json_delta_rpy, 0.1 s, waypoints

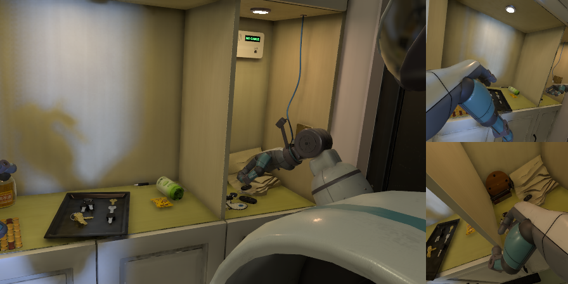R 759 -315 1165, 29 72 -63, 82 -53 -22, 18, tips 24 31 134, 25 85 135, 9 54 93. L 673 311 1258, 8 -83 -55, -89 19 -42, 119, tips 21 14 152, 30 -130 154, 6 -130 154. Camera -22 355 1516, 79 -57 -22, -57 -82 6

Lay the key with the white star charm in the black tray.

{"right": {"position": {"x": 44.8, "y": -26.9, "z": -16.5}, "rotation": {"roll": -2.4, "pitch": -0.8, "yaw": 2.5}, "grip": 0.16, "thumb": {"thumb_x": 0.2, "thumb_y": 0.2, "thumb_z": 0.5}, "index": {"index_x": -0.1, "index_y": -0.5, "index_z": -0.1}, "middle": {"middle_x": 0.0, "middle_y": 0.0, "middle_z": -0.4}}, "left": {"position": {"x": 0.4, "y": 0.6, "z": 0.0}, "rotation": {"roll": 0.0, "pitch": 0.0, "yaw": -0.1}}}
